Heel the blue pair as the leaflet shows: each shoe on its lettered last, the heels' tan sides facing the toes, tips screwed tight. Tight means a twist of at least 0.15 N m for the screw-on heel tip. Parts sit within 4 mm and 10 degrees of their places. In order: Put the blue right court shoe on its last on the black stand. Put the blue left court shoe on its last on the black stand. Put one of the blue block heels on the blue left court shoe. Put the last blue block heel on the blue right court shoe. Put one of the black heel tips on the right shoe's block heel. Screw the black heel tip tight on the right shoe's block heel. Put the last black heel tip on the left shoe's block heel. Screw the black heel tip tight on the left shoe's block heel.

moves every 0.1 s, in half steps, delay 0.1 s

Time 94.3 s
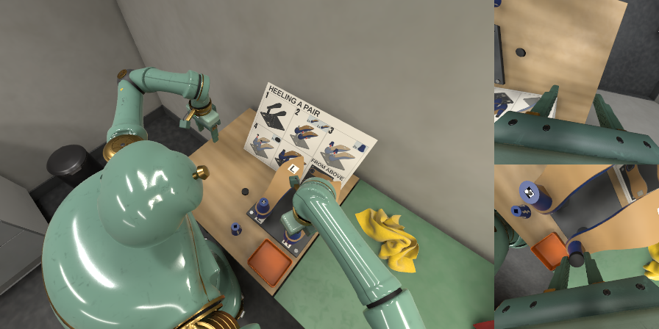C558 R534666297499600500589500546028e556606228 L463663382500600500427500568066e401628412

R500500498500614498500
R500500498500612498500
R500500500500614498500
R500500500500612500500
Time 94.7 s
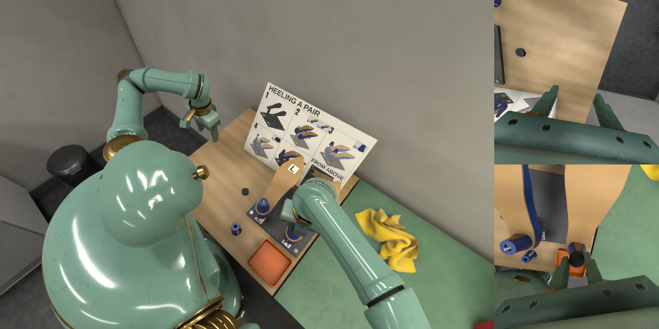C558 R534666297499600501594501465028e553597228 L463663382500600500427500568066e401628412

R500500498500612500500
R500500498500612500500
R500500500500612500500
R500500500500612500500
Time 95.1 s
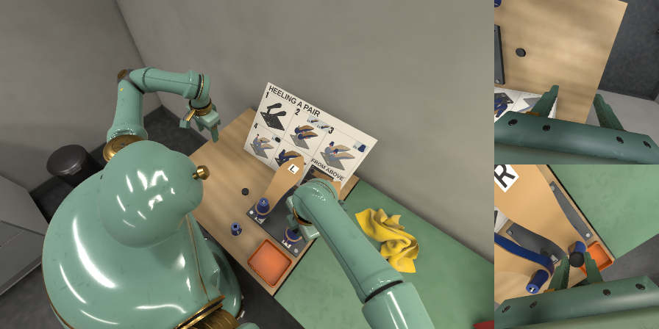C558 R534666297500600501528501404028e549589229 L463663382500600500427500568066e401628412

R500500500500614500500
R500500500500606500514
R500500500500566498513
R500500500500524498500
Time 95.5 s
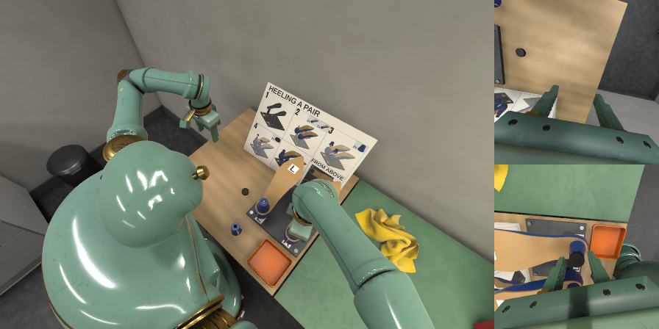C558 R534666297500600501452500412041e543580232 L463663382500600500427500568066e401628412

hold
R500500500500492500500
R500500500500452500500
R500498500500410500500
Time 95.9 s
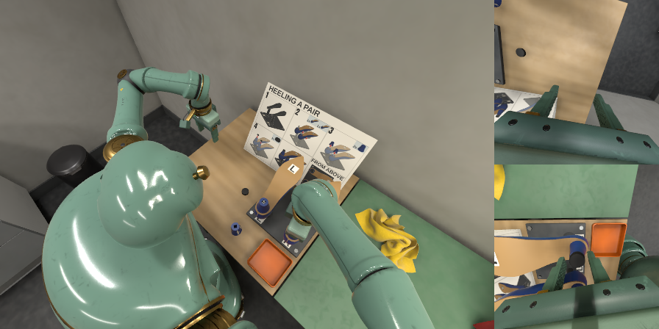C558 R534666297500600501453501412041e542578232 L463663382500600500427500568066e401628412

R500498498500390500500
R500500500498388500500
R498500500498388500500
R498500500500388498500
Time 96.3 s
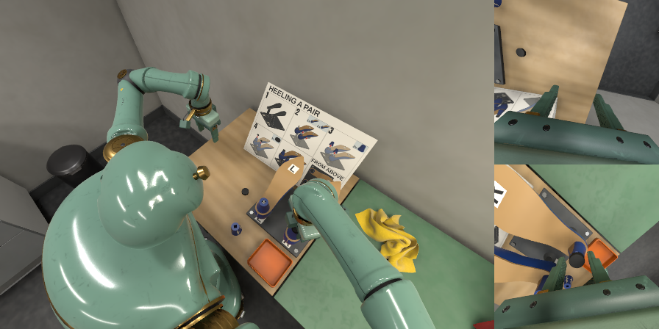C558 R534666297500600500530500405041e548587230 L463663382500600500427500568066e401628412

R500500500500388498500
R500500500498388500500
R498500500498386500500
R498500500500388500500
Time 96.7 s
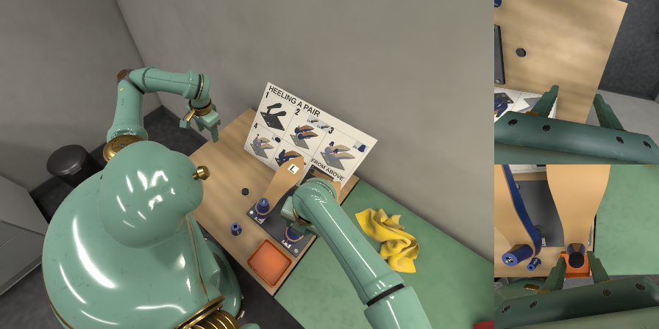C558 R534666297500600500591500458041e553596228 L463663382500600500427500568066e401628412

R500500498500388500500
R500500500498388498500
R498500500498388498500
R498500500500388500500
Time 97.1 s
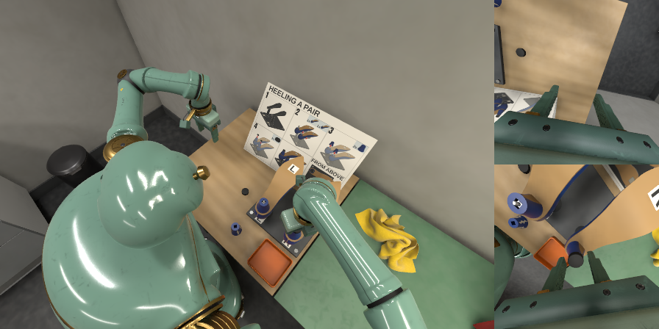C558 R535666297500600500592500539041e556605228 L463663382500600500427500568066e401628412

R500500500500388500500
R500500500500388498500
R498500500498388498500
R498500500498388498500
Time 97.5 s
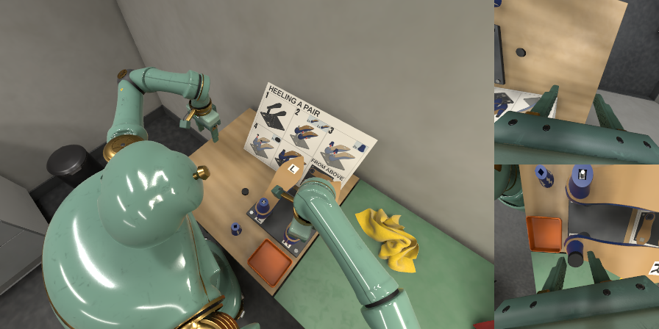C558 R534666297500600501533499594041e558613228 L463663382500600500427500568066e401628412

R500498500500388500500e507544508
R500500498500386500500
R500500498500388498500
R498500500498388498500
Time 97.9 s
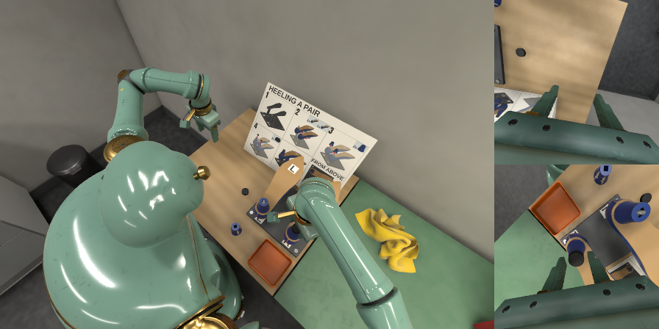C558 R535666297500600501452499588041e559622230 L464663382500600500427500568066e401628412

R498500500498388498500
R500500500500396500500e499542512
R500500500500434500500
hold
